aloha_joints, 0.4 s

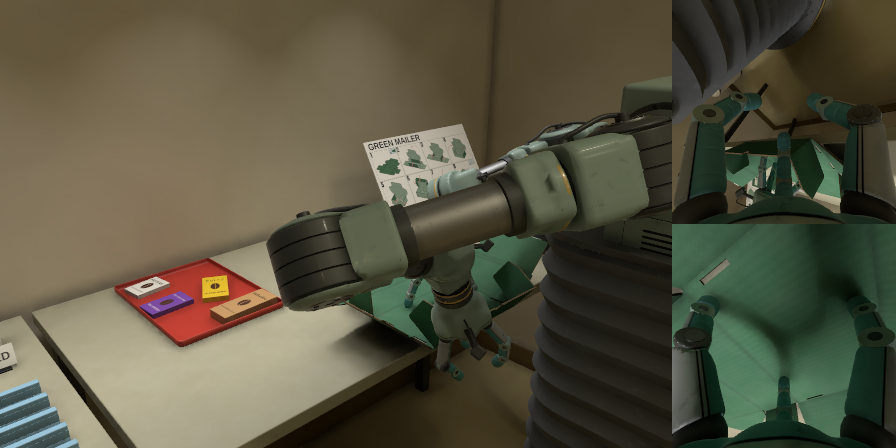R joints 73 15 -97 86 102 -93 -17, 488 -26 794, 0 0 -100, -48 87 0, 142, tips 0 -83 147, 71 41 147, -71 41 146. L joints 70 61 -107 141 74 -62 6, 274 166 829, 1 -41 -91, 10 91 -40, 59, tips 0 38 147, 32 -18 147, -32 -19 146. Torso joints 381. Base. Camera -221 874 1367, 72 -61 -33, -65 -76 -3
[1.214, 1.071, -1.874, 2.462, 1.292, -1.079, 0.097, 0.41, 0.000, 0.038, 0.147, 0.032, -0.018, 0.147, -0.032, -0.019, 0.146, 1.276, 0.254, -1.689, 1.500, 1.781, -1.629, -0.297, 1.00, 0.000, -0.083, 0.147, 0.071, 0.041, 0.147, -0.071, 0.041, 0.146, 0.381, 0.000, 0.000, 0.000]

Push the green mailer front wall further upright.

[1.275, 0.661, -1.912, 2.460, 1.269, -1.539, 0.750, 0.28, 0.000, 0.028, 0.145, 0.022, -0.013, 0.144, -0.022, -0.013, 0.144, 1.257, 0.241, -1.684, 1.449, 1.765, -1.617, -0.349, 0.93, 0.000, -0.077, 0.149, 0.058, 0.034, 0.151, -0.063, 0.041, 0.149, 0.381, 0.000, 0.000, 0.000]
